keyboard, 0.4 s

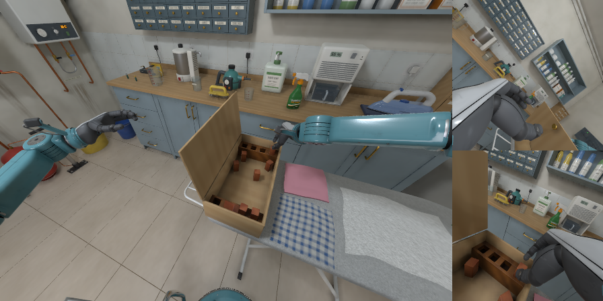R 195 390 460, -30 93 21, 29 -12 95, 12, tips 15 28 124, 15 66 125, 7 43 73. L -309 251 402, 98 -13 -13, -13 0 -99, 47, tips 15 -16 124, 21 -78 126, 4 -78 125. Base. Head 6 43. Camera 1398, 0 68 73, 100 0 0

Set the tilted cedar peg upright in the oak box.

R> a18 r4 s27 i4 q14 L> x1
